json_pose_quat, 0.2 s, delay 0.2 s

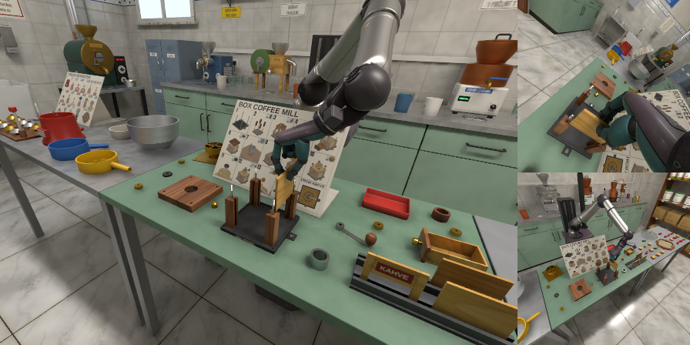R 552 121 174, 1 -7 -100, 3 -100 7, 2, tips 15 38 124, 23 55 125, 7 55 125, -10 40 59, -20 38 54. Base. Camera 1013 303 419, -78 -43 -45, -50 86 4
{"arm": {"position": [0.552, 0.121, 0.174], "rotation": [0.034, 0.999, 0.016, 0.005], "gripper": 0.002, "thumb": [0.015, 0.038, 0.124], "index": [0.023, 0.055, 0.125], "middle": [0.007, 0.055, 0.125], "ring": [-0.010, 0.040, 0.059], "little": [-0.020, 0.038, 0.054]}, "base": [0.000, 0.000, 0.000]}

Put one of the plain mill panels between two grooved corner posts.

{"arm": {"position": [0.553, 0.122, 0.167], "rotation": [0.036, 0.999, 0.017, 0.007], "gripper": 0.000, "thumb": [0.016, 0.047, 0.121], "index": [0.022, 0.051, 0.124], "middle": [0.006, 0.050, 0.122], "little": [-0.020, 0.038, 0.055]}}
